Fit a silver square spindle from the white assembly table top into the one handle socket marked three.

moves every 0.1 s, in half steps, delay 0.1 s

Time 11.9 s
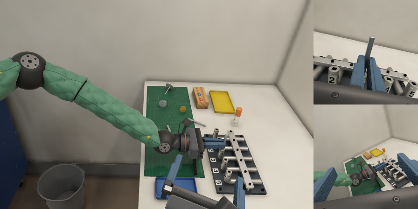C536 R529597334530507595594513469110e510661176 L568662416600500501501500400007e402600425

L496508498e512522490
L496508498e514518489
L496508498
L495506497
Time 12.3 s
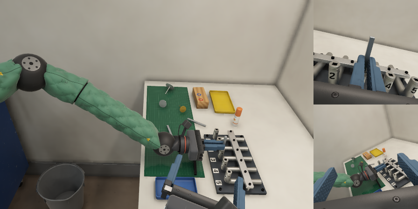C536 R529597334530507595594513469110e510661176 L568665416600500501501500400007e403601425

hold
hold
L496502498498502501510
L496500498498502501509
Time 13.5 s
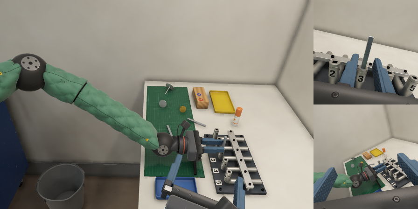C536 R529597334530507595594513469110e510661176 L566664416600500501501500400030e401600427

L419480499e457470533
L402470497e440462541
L398466498e436454539
L419470499e450464528
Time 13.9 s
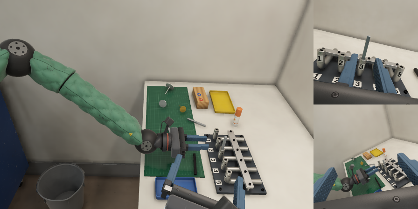C536 R529597334530507595594513469110e510661176 L547660416600500501501500400030e388590435

L449478498e471484516
L476488496e489500506
Le498508501
hold
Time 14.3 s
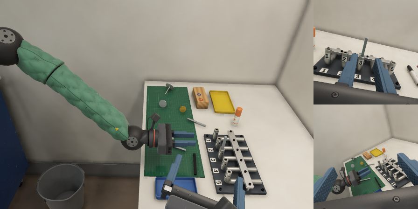C536 R529597334530507595594513469110e510661176 L541657416600500501501500400030e383586438

R496496498
L496494498
hold
hold
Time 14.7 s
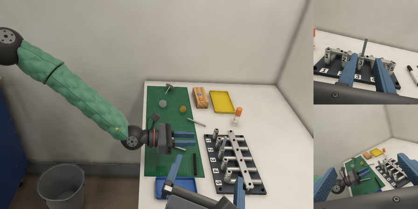C536 R529597334530507595594513469110e510661176 L541657416600500501501500400030e382586438

R497496500
L497498500
hold
hold
hold
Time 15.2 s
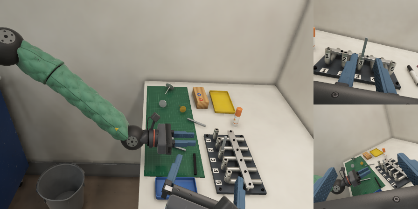C536 R529597334530507595594513469110e510661176 L541657416600500501501500400030e382586438

hold
hold
hold
hold
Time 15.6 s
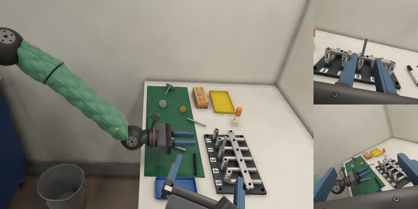C536 R529597334530507595594513469110e510661176 L541657416600500501501500400030e382586438

done
